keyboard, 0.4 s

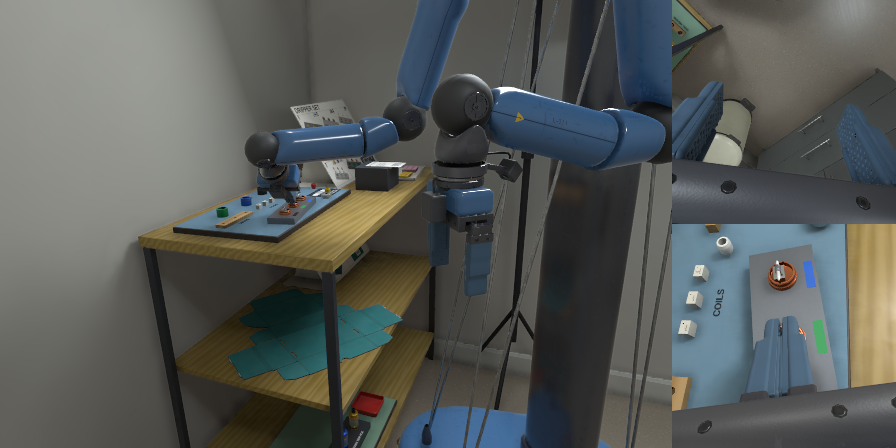R -130 278 1136, 14 65 75, 98 0 -19, 1. L 155 261 587, 0 100 0, 24 0 -97, 94. Base. Camera 1200, -1 30 95, 100 5 0

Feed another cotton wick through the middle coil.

R> z8
